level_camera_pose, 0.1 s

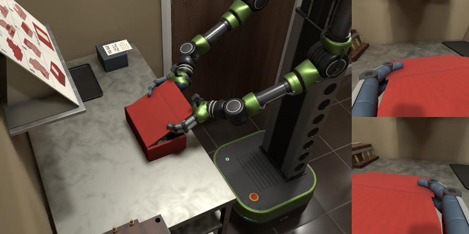R -81 1037 1052, -78 27 -57, -61 -9 79, 23, tips 0 -17 144, 12 22 147, -12 23 147. L -22 1037 928, -93 27 -25, -24 9 97, 22, tips 0 16 144, 12 -22 147, -12 -24 146. Base. Camera 2013, 0 74 68, 100 0 0
R480759513422527443439491579023t500500500i500500500m500500500 L495759482407527475476509597022t500500500i500500500m500500500 B500500500

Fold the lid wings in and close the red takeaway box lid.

R478754511427544448439494579008t500502500i500495499m500496499 L492754481413544477477505597007t500499500i500507498m500503499
